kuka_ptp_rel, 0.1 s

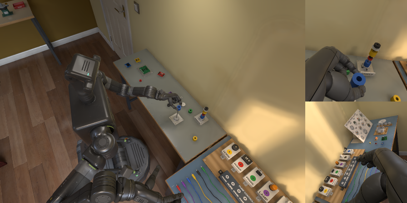R joints 90 143 -42 138 102 -63 98, 206 -463 1320, 79 29 -54, 32 -95 -4, 96, tips 15 -12 123, 21 106 124, 4 106 125, -13 107 122, -28 104 102. L joints 29 12 -42 117 2 -75 94, 486 -34 1019, 33 -71 -62, -91 -42 0, 12, tips 15 -28 124, 15 -65 125, 7 -45 63, -10 -43 56, -22 -42 51. Torso joints 358. Base. Camera 126 -534 1962, 19 53 -83, 94 -34 -1

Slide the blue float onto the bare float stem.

L: PTP_REL {A1 -0.60, A2 0.11, A3 -0.17, A4 -0.35, A5 -0.44, A6 0.87, A7 0.11}
L: GRIP(0.0)
